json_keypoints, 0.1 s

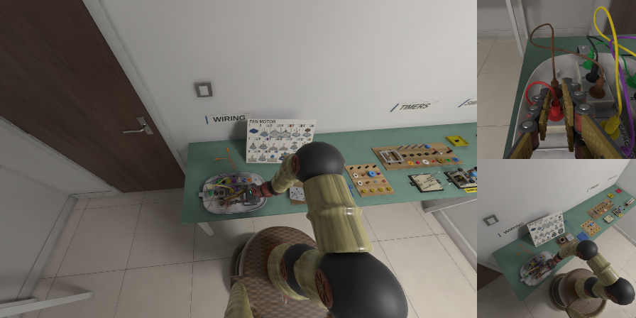R 347 235 74, -5 86 -51, 100 6 1, 15. Base. Camera 48 190 932, 56 -2 -83, -3 -100 0
{"arm": {"points": [352.3, 132.0, 135.2, 329.2, 234.3, 74.3, 364.6, 236.4, 74.7]}, "base": [0.0, 0.0, 0.000]}

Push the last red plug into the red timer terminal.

{"arm": {"points": [350.4, 131.3, 153.9, 326.8, 233.4, 92.8, 362.2, 235.6, 93.1]}, "base": [-0.1, 0.1, 0.000]}
